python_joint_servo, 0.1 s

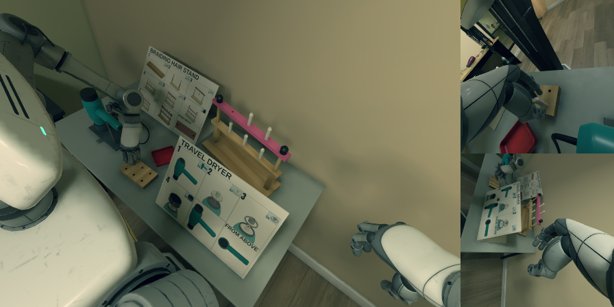R joints 140 132 -113 120 -62 79 135, 363 -418 461, 22 -15 -96, 51 86 -1, 43, tips 14 21 134, 26 80 136, 7 80 135, -11 44 71. L joints 53 85 -96 108 -58 59 56, 335 349 63, 0 -1 -100, 71 71 -1, 30, tips 15 -27 134, 25 -74 136, 7 -74 135, -11 -43 71. Torso joints 733. Base. Camera 102 -264 861, 52 34 -78, 66 -75 11
right.servo_j([2.438, 2.298, -1.973, 2.096, -1.086, 1.380, 2.349])
right.gripper.move(0.043)
right.move_thumb(0.014, 0.021, 0.134)
right.move_index(0.026, 0.080, 0.136)
right.move_middle(0.007, 0.080, 0.135)
right.move_ring(-0.011, 0.044, 0.071)
left.servo_j([0.933, 1.480, -1.668, 1.877, -1.017, 1.035, 0.980])
left.gripper.move(0.030)
left.move_thumb(0.015, -0.027, 0.134)
left.move_index(0.025, -0.074, 0.136)
left.move_middle(0.007, -0.074, 0.135)
left.move_ring(-0.011, -0.043, 0.071)
torso.move(0.733)
base.move(0.000, 0.000, 0.000)

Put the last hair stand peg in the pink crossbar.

right.gripper.move(0.044)
right.move_thumb(0.014, 0.020, 0.134)
right.move_index(0.025, 0.080, 0.136)
left.gripper.move(0.018)
left.move_thumb(0.016, -0.034, 0.134)
left.move_index(0.025, -0.067, 0.135)
left.move_middle(0.007, -0.069, 0.135)
